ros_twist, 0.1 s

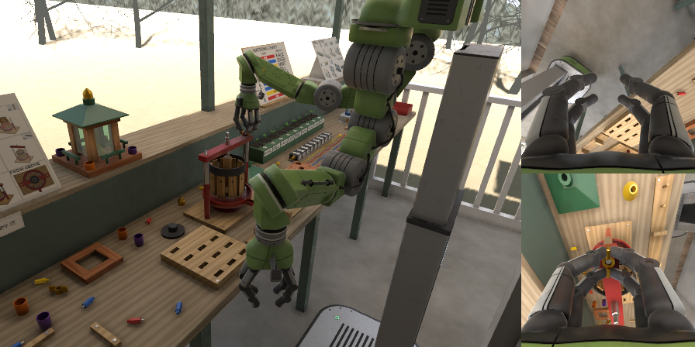R 598 -31 298, 0 0 -100, -99 11 0, 0, tips 18 -7 146, 18 9 147, -18 8 146, -18 -8 146. L 113 581 213, 0 -1 -100, 78 62 0, 32, tips 18 24 146, 18 -24 146, -18 -24 146, -18 24 146. Base. Camera -174 1090 785, 47 -76 -44, -84 -55 5

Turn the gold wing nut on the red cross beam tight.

right_twist: {linear: {x: 0.000, y: 0.000, z: 0.000}, angular: {x: -0.01, y: 0.01, z: -0.55}}
right_gripper: {position: 0.000}
right_thumb: {thumb_x: 0.000, thumb_y: -0.009, thumb_z: 0.006}
right_index: {index_x: 0.000, index_y: 0.000, index_z: 0.000}
right_middle: {middle_x: 0.000, middle_y: 0.000, middle_z: 0.000}
right_ring: {ring_x: 0.000, ring_y: -0.009, ring_z: 0.006}
left_twist: {linear: {x: 0.000, y: 0.000, z: 0.000}, angular: {x: 0.00, y: 0.00, z: 0.00}}
left_gripper: {position: 0.032}
left_thumb: {thumb_x: 0.000, thumb_y: 0.000, thumb_z: 0.000}
left_index: {index_x: 0.000, index_y: 0.000, index_z: 0.000}
left_middle: {middle_x: 0.000, middle_y: 0.000, middle_z: 0.000}
left_ring: {ring_x: 0.000, ring_y: 0.000, ring_z: 0.000}
cmd_vel: {linear: {x: 0.000, y: 0.000}, angular: {z: 0.00}}
